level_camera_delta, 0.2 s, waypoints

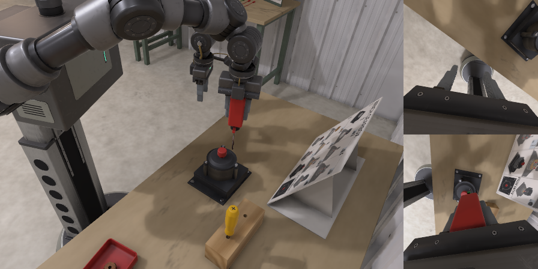R 110 499 682, 0 100 0, 97 1 -26, 42. L 13 584 924, -1 100 0, -26 0 -97, 59. Base. Camera 1616, 1 65 76, 100 -2 0

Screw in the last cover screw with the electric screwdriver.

R509502464500501500490 L499500500 B500500500
